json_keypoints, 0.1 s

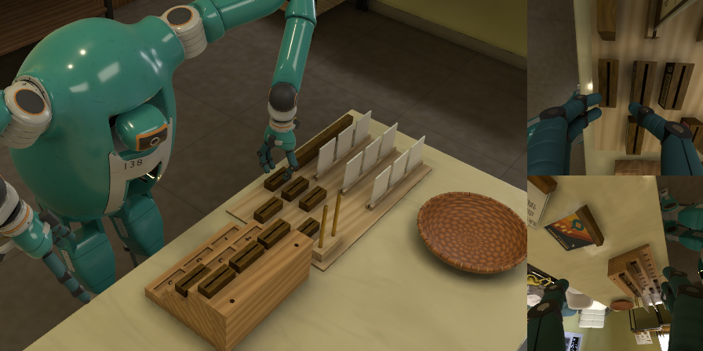R 379 -391 1095, 22 42 -88, -89 45 -1, 126, tips 0 -75 146, 12 74 147, -12 74 147. L 290 332 823, 1 0 -100, 100 -1 1, 37, tips 0 27 146, 12 -27 147, -12 -27 147. Base. Camera 1138 -867 2025, -46 62 -64, 77 63 5
{"right": {"points": [352.1, -441.4, 1200.3, 444.1, -423.3, 1095.7, 313.5, -357.9, 1094.1], "thumb": [0.0, -74.9, 145.6], "index": [11.5, 73.7, 146.7], "middle": [-11.5, 73.7, 146.7]}, "left": {"points": [288.4, 332.1, 942.5, 318.1, 331.7, 822.8, 261.4, 332.4, 822.2], "thumb": [0.0, 27.3, 145.6], "index": [11.5, -26.6, 146.6], "middle": [-11.5, -26.5, 146.7]}, "base": [0.0, 0.0, 0.000]}

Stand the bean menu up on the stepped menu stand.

{"right": {"points": [352.5, -441.4, 1199.6, 444.4, -423.4, 1094.9, 313.8, -358.1, 1093.4], "index": [11.5, 73.6, 146.8], "middle": [-11.5, 73.6, 146.8]}, "left": {"points": [279.5, 351.8, 932.8, 308.3, 352.0, 812.9, 251.3, 352.6, 812.8], "thumb": [0.0, 27.4, 145.6], "index": [11.5, -26.7, 146.6], "middle": [-11.5, -26.7, 146.7]}, "base": [0.1, 0.0, 0.000]}
